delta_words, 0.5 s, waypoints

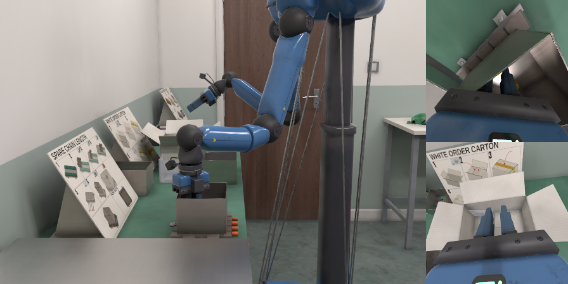R -107 245 2041, -82 57 -6, -7 0 100, 19. L -68 451 1212, 0 100 0, 83 0 56, 20. Base. Camera 512, 0 19 98, 100 1 0

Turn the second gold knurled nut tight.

R right 1 up 1 tipaway 0 L up 1 cw 63 close 20 B500500500
